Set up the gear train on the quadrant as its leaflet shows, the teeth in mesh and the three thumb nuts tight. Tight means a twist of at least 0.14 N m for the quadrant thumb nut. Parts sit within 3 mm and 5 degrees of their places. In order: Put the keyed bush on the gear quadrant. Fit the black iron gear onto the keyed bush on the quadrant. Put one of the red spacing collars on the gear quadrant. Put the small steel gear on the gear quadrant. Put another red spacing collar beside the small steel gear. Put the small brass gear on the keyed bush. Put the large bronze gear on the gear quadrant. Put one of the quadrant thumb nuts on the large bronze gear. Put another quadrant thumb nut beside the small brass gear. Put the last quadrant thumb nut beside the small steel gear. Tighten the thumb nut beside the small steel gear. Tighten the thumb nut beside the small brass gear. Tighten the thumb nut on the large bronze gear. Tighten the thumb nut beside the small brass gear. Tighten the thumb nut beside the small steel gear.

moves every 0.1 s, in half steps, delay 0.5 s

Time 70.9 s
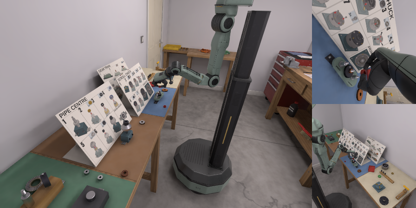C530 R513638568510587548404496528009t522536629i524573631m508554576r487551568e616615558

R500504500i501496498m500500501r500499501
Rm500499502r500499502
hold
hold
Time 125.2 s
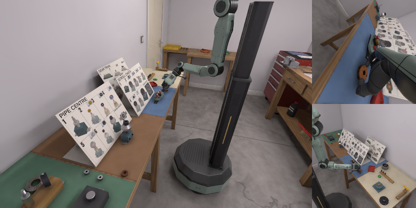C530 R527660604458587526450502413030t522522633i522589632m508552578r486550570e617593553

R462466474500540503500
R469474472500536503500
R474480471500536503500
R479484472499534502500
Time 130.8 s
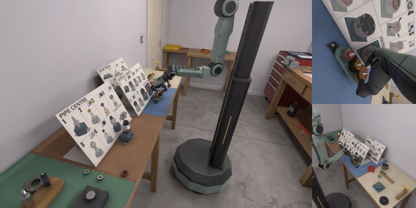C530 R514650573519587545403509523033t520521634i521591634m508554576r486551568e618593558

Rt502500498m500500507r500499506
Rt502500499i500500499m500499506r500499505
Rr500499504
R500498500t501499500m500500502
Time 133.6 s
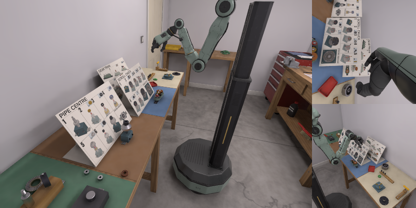C530 R507572599468584544419501441042t520514642i519598644m508553589r486548579e592590570

R499502502500500500500
hold
hold
hold
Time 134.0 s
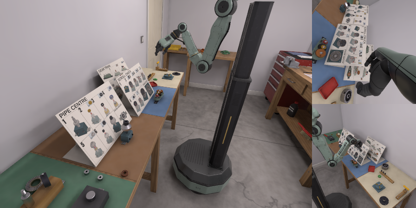C530 R512579600463584540427500432042t520514642i519598644m508553589r486548579e600591567

hold
B500500502
B500500506
B500500512
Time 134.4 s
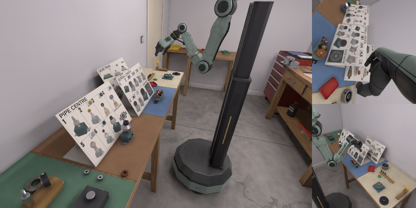C530 R512579600463584540427500432042t520514642i519598644m508553589r486548579e600591567

B500500517
B500500521
R500500497 B500500525
B500500529
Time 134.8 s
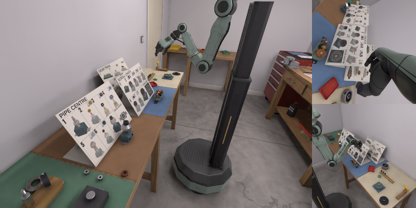C530 R511579599462584540427500432042t520514642i519598644m508553589r486548579e600591567

B500500533
B500500537
B500500541
B500500544
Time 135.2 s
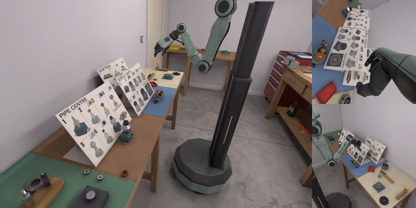C530 R509579593460584538431500428042t520514642i519598644m508553589r486548579e599591566

B500500548
B500500551
B500500554
B500500557
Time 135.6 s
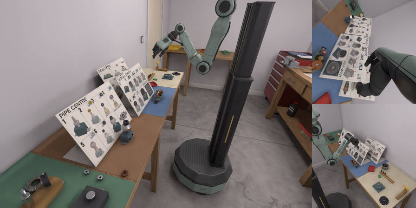C530 R505579579457584533439500421042t520514642i519598644m508553589r486548579e598591562

B500500560
R500500497 B500500562
B500500564
B500500566
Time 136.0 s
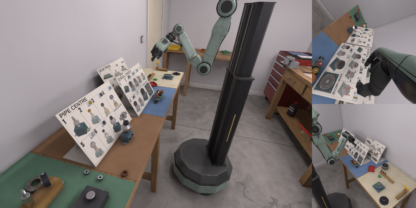C530 R502579557451584525453500411042t520514642i519598644m508553589r486548579e596591555

B500500567
B500500568
B500500569
B500500569
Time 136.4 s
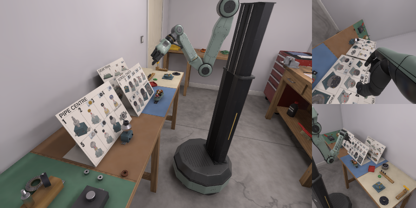C530 R503579532448584516471500404042t520514642i519598644m508553589r486548579e596591548

B500500569
B500500570
B500500570
B500500569
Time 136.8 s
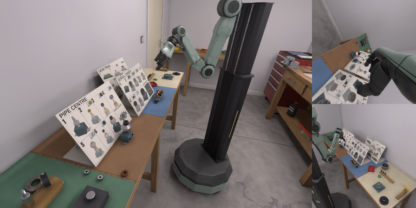C530 R510579505445584504492500400042t520514642i519598644m508553589r486548579e597591540

B500500567
B500500566
B500500564
B500500563
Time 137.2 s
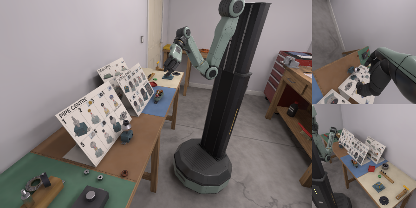C530 R523579479446584492514500401042t520514642i519598644m508553589r486548579e600591533

B500500561
B500500558
B500500555
R499500502 B500500553
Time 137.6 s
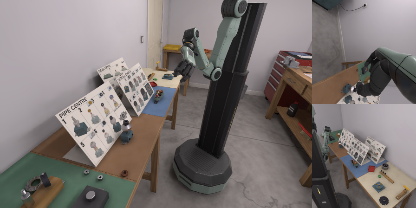C530 R540579458449584481534500406042t520514642i519598644m508553589r486548579e605591527

B500500550
B500500546
B500500542
B500500539
